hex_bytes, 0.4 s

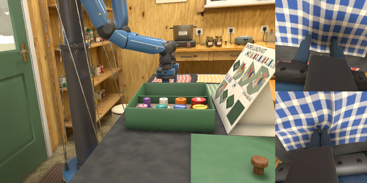R 138 343 1216, -1 100 0, 96 1 -28, 6. L 187 343 1379, 0 100 0, -96 0 28, 46. Base. Camera 357, -1 27 96, 100 5 0

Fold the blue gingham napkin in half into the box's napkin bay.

800800800800800800EEC8007FF8007E8801801900800800800
